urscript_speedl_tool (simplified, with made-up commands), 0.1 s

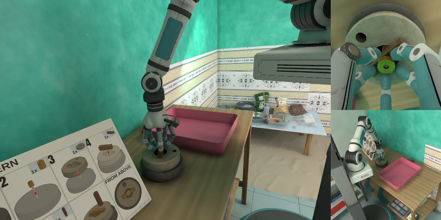R -58 380 646, 0 100 -1, -99 0 16, 36, tips 0 -26 147, 24 -8 146, 15 21 146, -15 21 146, -24 -8 146. Base. Camera 489, -3 34 94, 100 10 0

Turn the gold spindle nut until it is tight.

speedl(in_tool([-0.001, 0.000, 0.010, -0.02, -0.02, -1.73]), a=5)
rq_move(198)
set_thumb([0.000, 0.000, 0.000])
set_index([0.000, 0.000, 0.000])
set_middle([0.000, 0.000, 0.000])
set_ring([0.000, 0.000, 0.000])
set_little([0.000, 0.000, 0.000])
set_base([0.000, 0.000, 0.00])
